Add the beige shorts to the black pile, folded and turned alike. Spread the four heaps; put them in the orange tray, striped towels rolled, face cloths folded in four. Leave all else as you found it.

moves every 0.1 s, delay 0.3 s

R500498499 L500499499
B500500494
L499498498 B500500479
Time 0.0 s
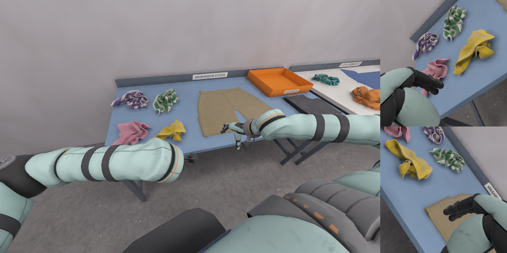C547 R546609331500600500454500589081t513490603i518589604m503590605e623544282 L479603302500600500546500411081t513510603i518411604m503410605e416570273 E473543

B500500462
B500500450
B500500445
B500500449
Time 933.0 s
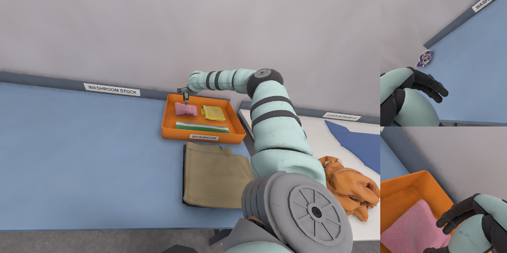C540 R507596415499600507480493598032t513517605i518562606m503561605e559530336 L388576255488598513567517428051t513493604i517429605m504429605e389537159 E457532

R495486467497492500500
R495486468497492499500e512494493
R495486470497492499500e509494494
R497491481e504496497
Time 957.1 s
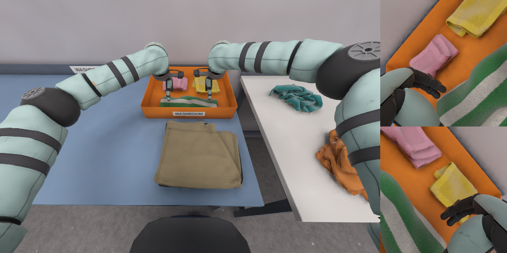C553 R520596370500598482500518598066t512500605i518578605m503578605e569531299 L475597369500598483501483402069t513501604i518420606m504420605e423552299 E500540

R501510502498500500500 L499509507
R501510501 L500509507499500500500
R501510501499500500500 L499509507
R501510502 L500509507499500500500
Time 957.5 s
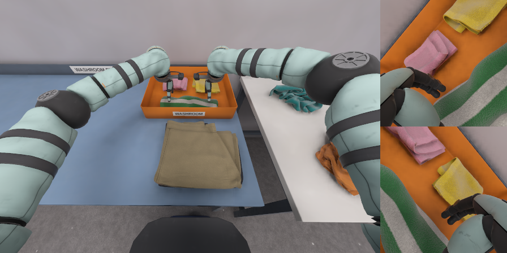C553 R521602371500598480500520598073t512497605i518582605m503581605e567535300 L475602373500598479500479402072t513503604i518418605m504418605e427555300 E500540

R500510501499500500500 L500510504
R500511500 L500510501
R500512499 L500511499500500500500
R500511499500500500500 L499511499499500500500
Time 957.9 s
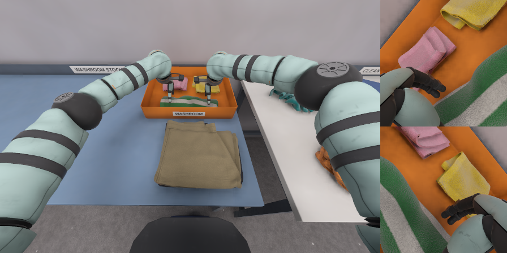C553 R521607373500597478500522597073t512497605i518582605m503581605e565539301 L475607376500597477500477403072t513503604i518418605m504418605e433557301 E500540

R500511499 L500511499
R501510499499500500500 L500511499
R500505498 L499506499500500501500
R500501498 L500500498
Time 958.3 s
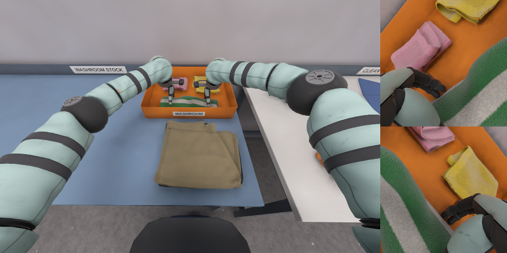C553 R521613373500597476500524597073t512497605i518582605m503581605e563544301 L475613377500597476500476403072t513503604i518418605m504418605e436559300 E500540

L500499497500500500500
hold
hold
hold
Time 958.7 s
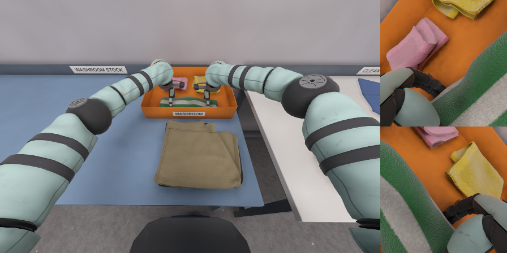C553 R521615373500597476500524597073t512497605i518582605m503581605e562546302 L475615377500597476500476403072t513503604i518418605m504419605e437561300 E500540

R501499498 Lm500499500
Rt501500499
R501499498
Lm499499501
hold
Rt500500501 Lt500499501
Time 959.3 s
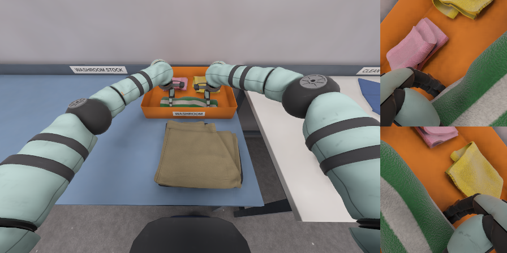C553 R521615373500597476500524597073t512497605i518582605m503582605e562546302 L475615377500597476500476403073t513503604i518418605m504418605e437561300 E500540

Rt500508501i500495500m500495501 Lt500494500i500504500m500505500
Rt500514500i500489500m500489500 Lt500489500i500510500m500511500
Rt500512500i500488500m500488500 Li500511500
Rt500511500i500489500m500488500 Lt500490500i500511500m500512500
Rt500512500i500488500m500488500 Lt500489500i500511500m500512500
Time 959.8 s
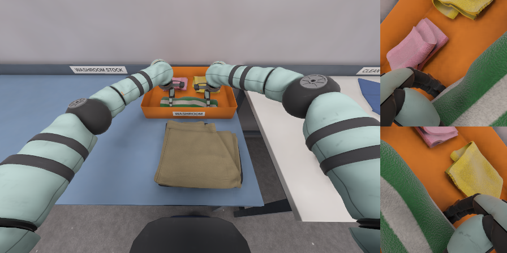C553 R521615373500597476500524597068t513500605i518579605m504580605e563546302 L475615377500597476500476403068t512501605i518420606m503420606e437561301 E500540

Rt500512500i500488500m500488500 Lt500489500i500511500m500512500
Rt500510500i500488500m500489500 Lt500490500i500512500m500512500
Rt500509500i500494500m500495500 Lt500490500i500506500m500506500
Rt500504500i500495500m500495500 Lt501490500i500506500m500505500
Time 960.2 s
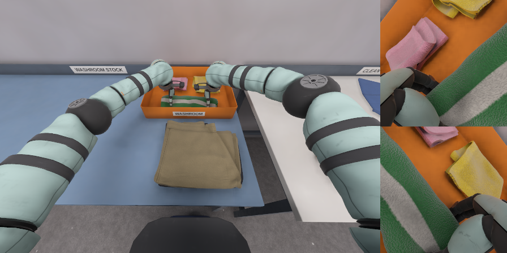C553 R521615373500597476500524597043t513511605i518567605m504567605e563546302 L475616377500597476500476403046t512491605i518432606m503433606e437561300 E500540

Rt500502500 Lt501487497i500510497m500506498
Rt501514496i500489497m500494498 Lt503472490i499521493m500513495
Rt502528491i499481494m500490496 Lt504466486i499524490m500515494
Rt503530489i499480493m500489496 Lt503474490i499517494m500510497
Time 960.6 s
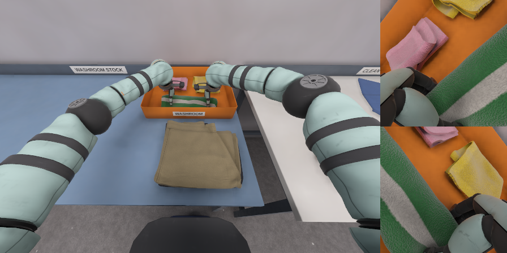C553 R521615373500597476500524597028t513518605i518558606m504558606e563546302 L475615377500597476500476403028t512483605i518442606m503443606e437561300 E500540

Rt502523492i499485495m500492497 Lt503480493i501512496m501506498
Rt502519494i499488496m500493498 Lt503483495i502509498m501505499
R500499498t501516496i500490497m500495499 Lt502488497i502507499m501504500
Rt501512497i500492498 Lt501491498i501505499m500504500
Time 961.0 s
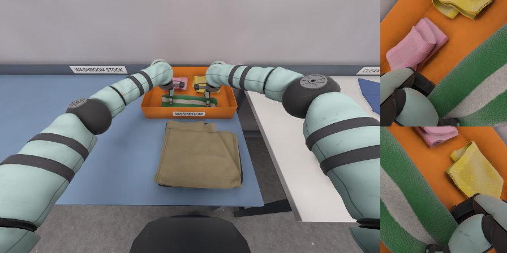C553 R521615373500597476500524597018t513523604i518552605m503554605e562546302 L475615377500597476500476403013t512477604i515451603m503450604e437561300 E500540

Rt501509498i500494499m500496499 L500500498t501492499m500504500
Rt500508498i500495499 Lt501493499i500504499
R500500498t500507499i500495499m500497499 Lt500494499i500503500m500503499
Rt500506499i500496499 Lt500494499
Rt500505499 Lt500495499i500502500m500502499
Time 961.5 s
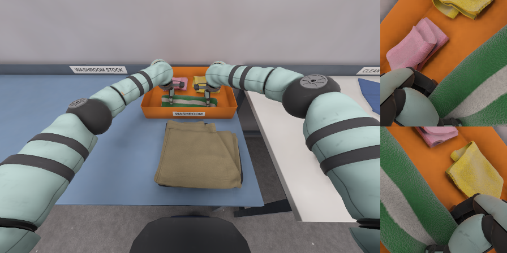C553 R521615373500597476500524597021t513521605i518553606m503555605e563546302 L475615378500597476500476403016t513479605i518450605m504450605e437561300 E500540

Ri500497499m500498499
Rt500505499 Lt500495499
R501500498m500498500 L500500497t500495499
hold
Lt500495499
L500501498
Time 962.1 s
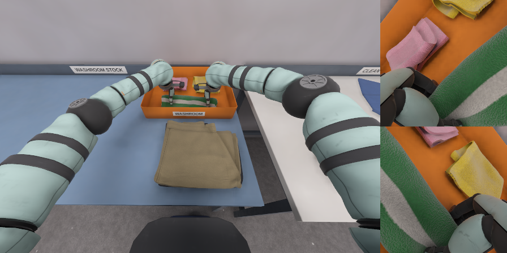C553 R521616373500597476500524597023t513519605i518554605m503555605e562546302 L475615377500597476500476403018t513480605i518450606m504450606e437561300 E500540

R500500498t500505499
hold
Ri500498500 Lt500495500
Rt500506499i500497499
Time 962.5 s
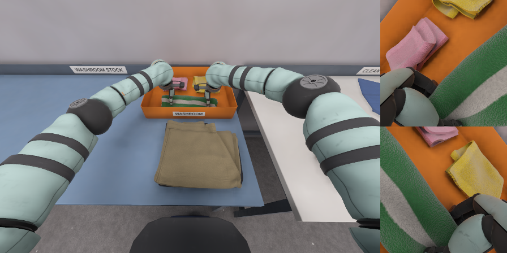C553 R521616373500597476500524597023t513519605i518554605m503555606e563546302 L475616378500597476500476403018t513481605i518450606m504450605e438561301 E500540

Rt500508499i500496499
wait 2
R500493497503500500500 L500493495503500500500
R500486496506500500500t500506499 L500487492506500500500
R500482495507500501500i499497499 L499483491507500500500
R500481494507500500500t500505499e507483498 L499482491506500500500
R500482495505500500500 L500482492505500500500
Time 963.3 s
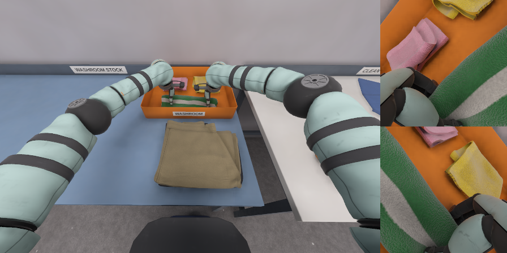C553 R521615373500597477500523597023t513519605i518554605m503555606e564545302 L475615377500597478500478403019t512481605i518450606m504450606e435561300 E500540

R500483496504500500500 L500483494504500499500e491491499
R501484496503500500500i500497500 L500483495503500499500
R501483496503500500500 L500483494503500500500
R500483496503500500500t500505500 L500483493503500500500
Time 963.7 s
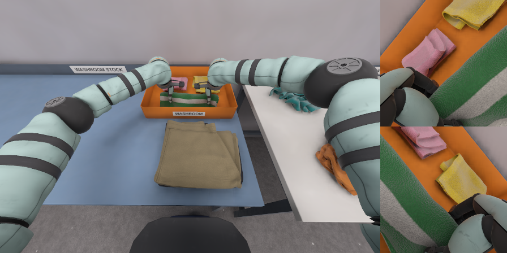C553 R521608372500599487500513599023t513519605i517554605m503555606e569537300 L475608374499599487501487401019t513481605i518449606m504450606e426559299 E500540

R501482496503500500500 L499483494503500500500
R500483496503500500500 L500483494503500500500
R500484496503500500500t500505499 L500484494503500500500t500495499
R500490497502500500500 L500490496
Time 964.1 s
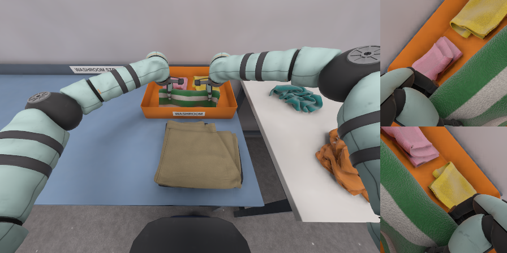C553 R521601371500600492500508600024t513519605i517555606m503555606e571532299 L475601372500600492501492400019t513481605i518449606m504450606e422555299 E500540

hold
L500498499
hold
hold
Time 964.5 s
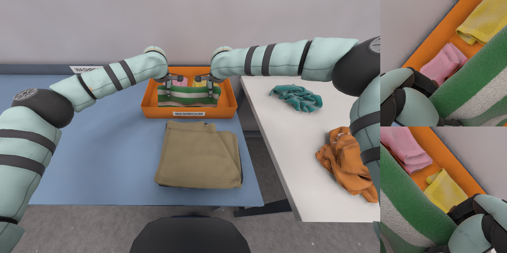C553 R521595370500600496500504600024t513519605i517554606m503555606e573528298 L475595371500600497501497400019t513481605i518449606m504450606e419552298 E500540

hold
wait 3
R501487497501500500500 L500487496501500500500
R501476495 L500475494
R501472494501500500500 L501472493501501500500
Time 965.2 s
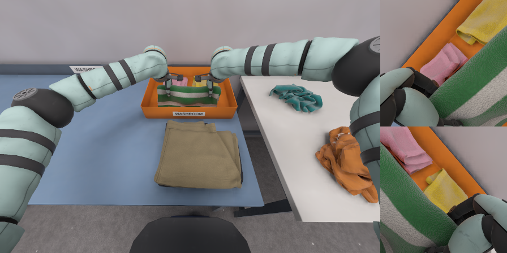C553 R521595370500600496500504600024t513519605i517554606m503555606e573528298 L475595371500600496501496400019t513481605i518449606m504450606e419552298 E500540

R500472494501500500500 L501472494
R501472495501500500500e501486495 L500472494501500500500
R500473495 L500473494
R500473495501500500500 L500473494
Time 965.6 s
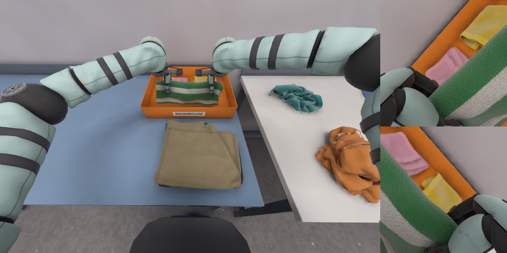C553 R522588369500600497500503600024t513519605i517554606m503555606e575523296 L475588369500600498500498400019t513481605i518449606m504450606e418548298 E500540

R501473495 L500472495501500500500
R501473494501500500500 L501473494
R501475495 L501475494501500500500
R501484496 L500484496
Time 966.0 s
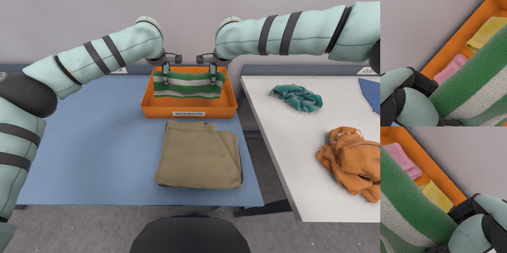C553 R522576367500600499500501600024t513519605i517554606m503555606e576517293 L475576367500600499500499400019t513481605i518449606m504450606e417542297 E500540

R500494498
L500498499
hold
hold
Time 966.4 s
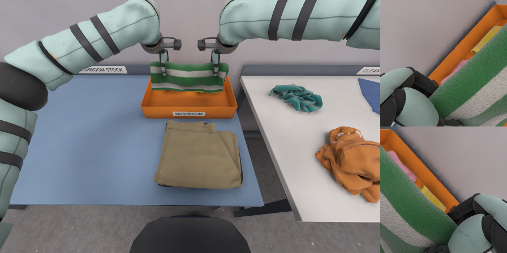C553 R522567366500600500500500600024t513519605i517554606m503555606e577513291 L475567366500600500500500400019t513481605i518449606m504450606e417537297 E500540

B500501500
R500498498501500500500 B499505500
B498511500
B497517500
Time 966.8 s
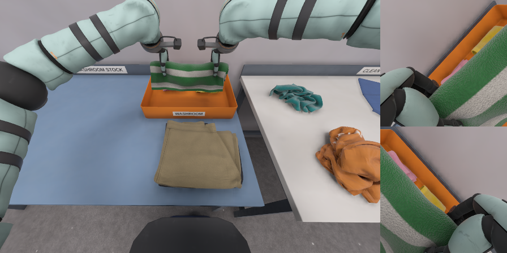C553 R522567366500600499500501600024t513519605i517554606m503555606e577513291 L475566366500600500500500400019t513481605i518449606m504450606e417537297 E500540

B497522500
B496527500
R499498499 B495533500
B494538500
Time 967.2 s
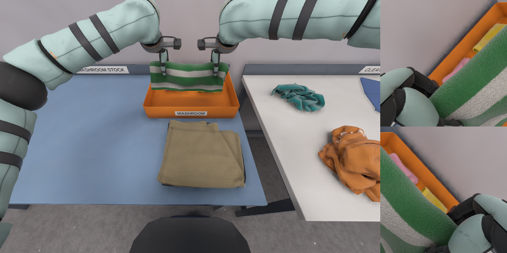C553 R522567365499600500500500600024t513519605i517554606m503555606e576513291 L475566366500600500500500400019t513481605i518449606m504450606e415537297 E500540

B493543499
B493547499
B492551500
B491555500
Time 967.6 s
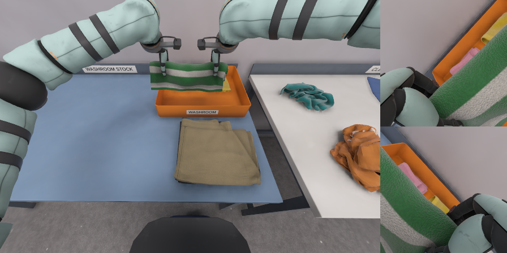C553 R522567365499600500500500600024t513519605i517554606m503555606e576513291 L475566366500600500500500400019t513481605i518449606m504450606e416537297 E500540

B491559500
B491562500
B490564500
B489566500
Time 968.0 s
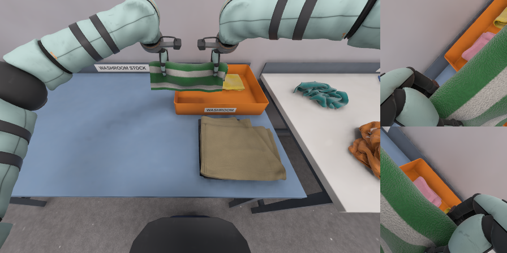C553 R522567366500600500500500600024t513519605i517554606m503555606e577513291 L475566366500600500500500400019t513481605i518449606m504450606e416537297 E500540

B489569500
B489570500
B489570499
B489571499
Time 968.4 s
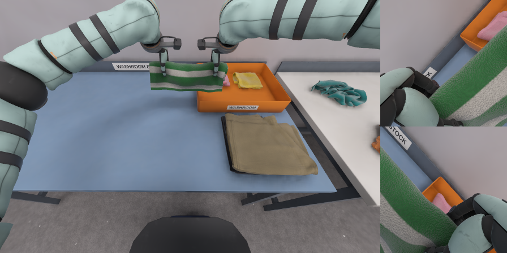C553 R522567366500600500500500600024t513519605i517554606m503555606e577513291 L475566366500600500500500400019t513481605i518449606m504450606e417537297 E500540

B489571500
B489571500
B489570500
B490568500
